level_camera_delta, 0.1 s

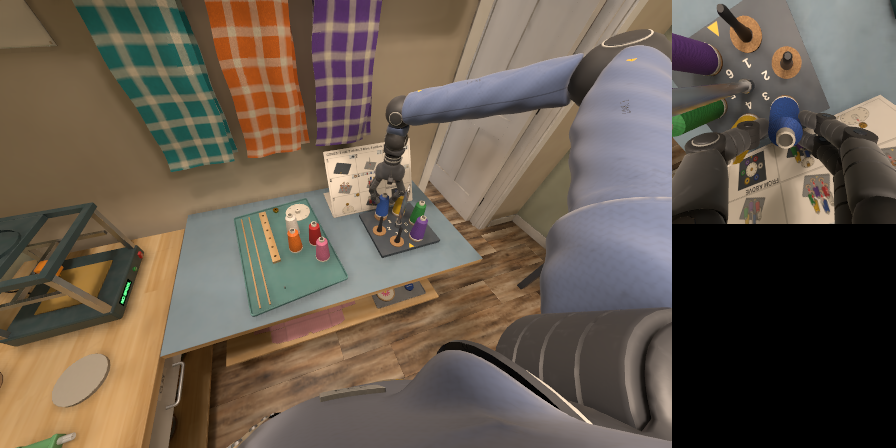R 207 629 734, 0 100 -1, -97 1 23, 35, tips 0 -30 176, 15 27 178, -15 28 178. Base. Camera 763, 0 73 68, 100 0 0

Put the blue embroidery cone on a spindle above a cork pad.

R500517500501500501485t500506499i500495499m500496499 B500500500
